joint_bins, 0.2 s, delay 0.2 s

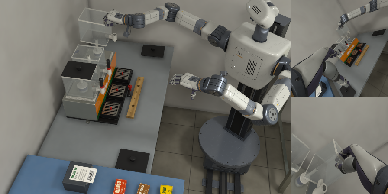R joints -18 93 35 95 19 -86 54, 461 -741 457, 0 -68 -73, 43 -66 62, 1, tips 15 38 124, 24 55 124, 6 54 126, -10 43 56, -22 42 51. L joints 84 7 -42 69 97 -82 -30, 573 -89 458, 0 -36 -93, 0 93 -36, 96, tips 15 12 123, 21 -106 124, 4 -106 125, -13 -107 122, -28 -104 102. Torso joints 621. Base. Camera 1476 496 1527, -50 -46 -73, -68 73 1

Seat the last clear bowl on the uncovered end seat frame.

128 128 128 129 128 127 128 0 128 128 128 128 128 128 128 128 128 128 128 128 128 128 128 128 128 128 128 128 128 128 255 128 128 128 128 128 128 128 128 128 128 128 128 128 128 128 128 128 128 128
